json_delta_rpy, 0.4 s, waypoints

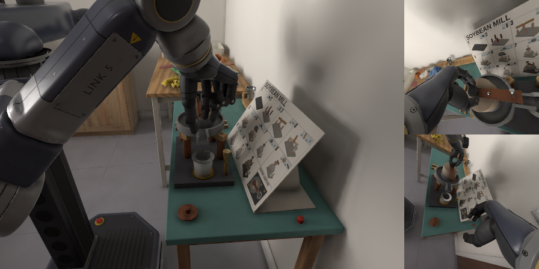R 441 -328 1100, 0 1 -100, 55 83 0, 38, tips 15 20 125, 24 73 126, 6 73 125, -10 40 66, -21 39 59. L 462 74 1000, 0 0 -100, -85 -53 0, 28, tips 15 -26 124, 23 -68 125, 6 -69 125, -10 -41 65, -22 -39 59. Base. Camera 414 -720 1301, 6 86 -51, 100 -7 -1

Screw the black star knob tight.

{"right": {"position": {"x": -0.4, "y": 0.6, "z": 0.3}, "thumb": {"thumb_x": 0.1, "thumb_y": -0.6, "thumb_z": 0.0}, "ring": {"ring_x": 0.0, "ring_y": 0.0, "ring_z": 0.1}, "little": {"little_x": -0.6, "little_y": -0.2, "little_z": -0.9}}, "left": {"position": {"x": -0.5, "y": 1.4, "z": -0.2}, "rotation": {"roll": -0.4, "pitch": 0.3, "yaw": -41.8}, "grip": 0.09, "thumb": {"thumb_x": 4.0, "thumb_y": -38.0, "thumb_z": -17.0}, "index": {"index_x": -2.6, "index_y": 21.3, "index_z": -6.4}, "middle": {"middle_x": -1.6, "middle_y": 21.0, "middle_z": -8.5}, "ring": {"ring_x": 0.1, "ring_y": 0.1, "ring_z": -5.3}, "little": {"little_x": 1.5, "little_y": -1.1, "little_z": -4.2}}, "base": {"forward": 0.0, "left": 0.2, "turn_left": 0.0}}
